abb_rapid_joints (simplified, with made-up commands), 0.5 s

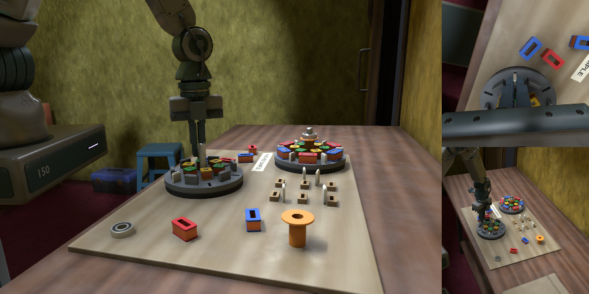R joints 13 30 25 126 -25 29 -77, 456 58 864, -1 1 -100, 95 30 -1, 4. Torso joints 517. Camera 579 -613 1042, -10 96 -25, 99 9 -5
MoveAbsJ [12.9,30.4,24.7,125.5,-24.9,29.1,-76.8], v10, fine, tool0;
g_MoveTo 3.5;
Set_torso [516.9];

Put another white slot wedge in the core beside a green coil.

MoveAbsJ [12.0,31.8,23.6,125.5,-25.9,27.7,-75.9], v20, fine, tool0;
g_MoveTo 0.0;
